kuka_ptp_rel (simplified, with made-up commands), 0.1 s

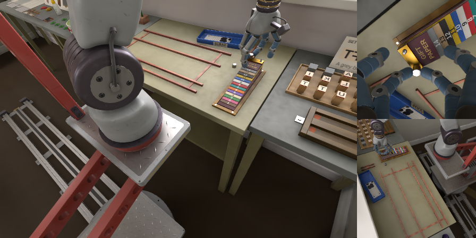R joints 20 26 120 0 34 -170, 738 -162 856, 1 0 -100, -86 51 -1, 82, tips 18 -49 147, 18 50 147, -18 13 144, -18 -14 145. Torso joints 351. Base. Camera 175 -313 1225, 43 44 -78, 60 -79 -11

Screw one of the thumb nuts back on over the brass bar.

PTP_REL {A1 0.01, A2 0.11, A3 -0.03, A4 0.00, A5 -0.08, A6 -0.01}
GRIP(82.8)
